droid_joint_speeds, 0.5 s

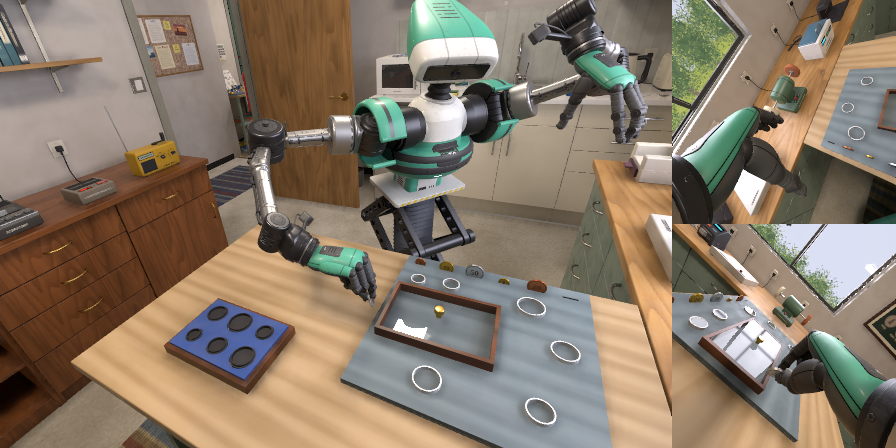R joints 70 104 -77 95 164 -54 -95, 444 -443 107, 32 30 -90, 55 71 43, 0, tips 15 41 124, 16 55 126, 6 45 63, -10 43 56, -22 42 51. L joints 124 27 -73 99 79 -102 68, 493 27 363, 0 0 -100, -100 0 0, 96, tips 15 12 123, 21 -106 124, 4 -106 125, -13 -107 122, -28 -104 102. Torso joints 198. Base. Camera 905 -671 564, -81 31 -49, 39 92 -8

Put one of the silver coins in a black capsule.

[1.06, 0.29, -0.94, -0.28, 0.02, 0.02, 0.02, 1.00, 0.000, 0.000, 0.000, 0.000, 0.000, 0.000, 0.000, 0.000, 0.000, 0.000, 0.000, 0.000, 0.000, 0.000, 0.000, 0.01, 0.00, 0.00, -0.01, 0.00, 0.00, 0.00, 0.00, 0.000, 0.000, 0.000, 0.000, 0.000, 0.000, 0.000, 0.000, 0.000, 0.000, 0.000, 0.000, 0.000, 0.000, 0.000, -0.002, 0.000, 0.000, 0.000]
